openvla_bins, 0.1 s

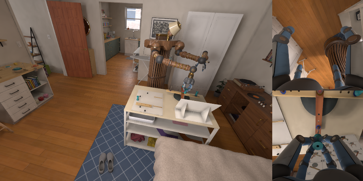R 653 -9 1482, -6 85 53, 46 49 -73, 18, tips 0 -18 179, 19 1 178, 0 20 179, -19 0 179. L 1203 -423 2153, -6 85 53, 6 53 -84, 195, tips 0 110 179, 110 0 179, 0 -110 179, -110 0 179. Base. Camera 1790, 6 -85 -53

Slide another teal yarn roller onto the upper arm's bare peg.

128 130 129 128 128 128 5 128 128 128 128 128 128 128 128 128 128 128 128 128 128 128 128 128 128 255 128 128 128 128 128 128 128 128 128 128 128 128 128 128 128
